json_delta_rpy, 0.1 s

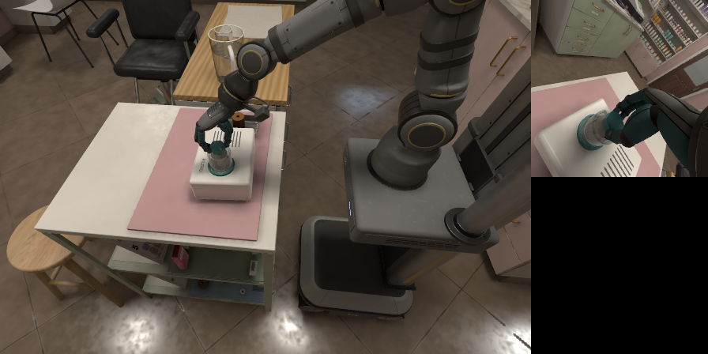R 506 51 167, -1 0 -100, 94 33 -1, 26, tips 12 20 104, 20 59 105, 5 58 106. Base. Camera 346 464 619, 7 -59 -80, -99 -10 -1

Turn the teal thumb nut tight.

{"arm": {"rotation": {"roll": 0.3, "pitch": 0.3, "yaw": -6.7}, "grip": 0.13}}
